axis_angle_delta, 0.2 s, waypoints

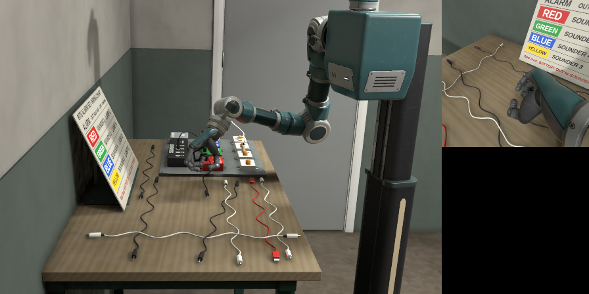R 430 -144 74, -4 50 -87, 100 0 -4, 11, tips 17 28 106, 17 65 108, 6 43 74, -10 40 66, -21 39 60. Base. Camera 774 1262 591, -26 -92 -29, -97 26 3

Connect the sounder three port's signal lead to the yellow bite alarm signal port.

position: -1.3 -2.9 -0.4; rotation: -0.07 -0.31 -0.95 4.2; gripper: 1.1; thumb: 0.0 0.0 0.0; index: 0.0 0.0 0.0; middle: 0.0 0.0 -0.1; ring: 0.0 0.0 0.0; little: 0.0 0.0 0.0
base: 0.0 0.0 0.0
